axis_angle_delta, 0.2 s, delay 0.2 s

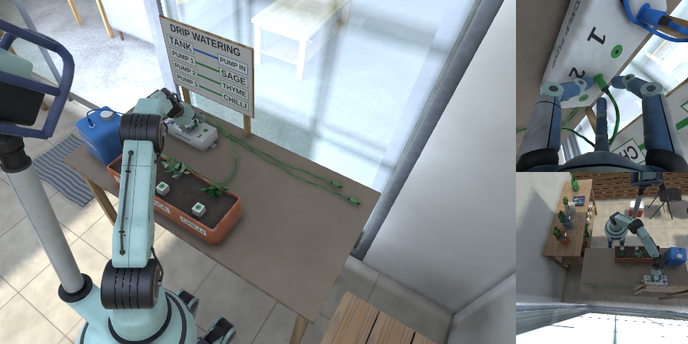R 617 390 869, 55 6 -83, 83 8 56, 32, tips 0 -23 146, 21 12 145, -22 12 145. Base. Camera -136 -432 1855, 53 35 -77, 55 -83 0

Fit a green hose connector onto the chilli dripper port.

position: -0.9 -0.1 1.6; gripper: 3.1; thumb: 0.0 0.0 0.0; index: -0.1 0.0 0.2; middle: 0.1 0.0 0.2
base: 0.0 0.0 0.0
